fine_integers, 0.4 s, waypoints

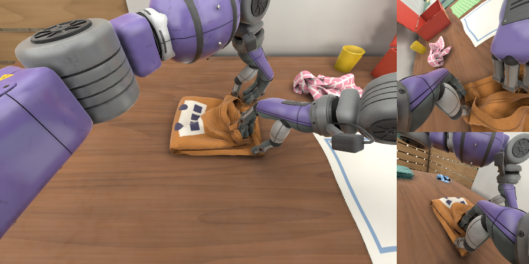R 460 -110 34, 0 34 -94, 82 54 19, 27, tips 15 25 124, 21 68 126, 4 67 125, -13 67 122. L 607 -117 36, 0 33 -95, -18 93 32, 28, tips 15 -26 124, 21 -68 126, 4 -68 125, -13 -69 122. Base. Head 0 49. Camera 210 0 349, 66 0 -75, 0 -100 0
46035,-11047,3419,-13565,-26122,-4557,2716,1541,2497,12439,2125,6765,12571,382,6660,12486,-1338,6736,12213,60686,-11731,3620,-2741,30591,5143,2753,1541,-2560,12436,2076,-6849,12599,387,-6777,12541,-1315,-6931,12226,0,0,0,-9,8508

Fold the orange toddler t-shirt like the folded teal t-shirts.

45932,-11670,3715,-13819,-25969,-4537,3496,1530,2175,12449,2121,7140,12566,372,7170,12545,-1244,7141,12121,60674,-12321,3758,-2743,30670,4778,3523,1453,-2168,12399,2047,-7224,12575,391,-7182,12495,-1214,-7120,12123,-2,11,1,-9,8507
